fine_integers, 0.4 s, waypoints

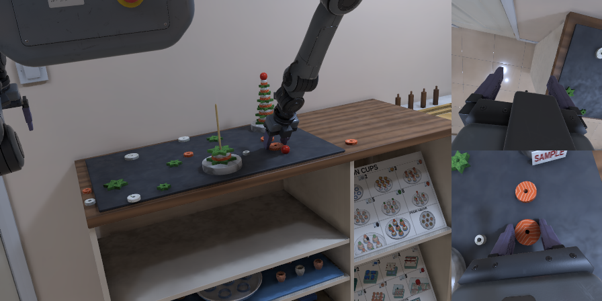R 428 -542 27, 57 -2 -82, -3 -100 0, 52. L 511 227 210, 29 0 -96, 0 -100 0, 94. Base. Camera -824 73 513, 89 -31 -34, -36 -93 -10
42762,-54195,2696,29879,-405,9445,5153,51147,22709,21009,31053,32,4677,9400,0,0,0

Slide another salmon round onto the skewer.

40296,-47135,15437,30471,3739,9628,4791,51150,22709,21012,31053,32,4677,9400,-13,-18,-2
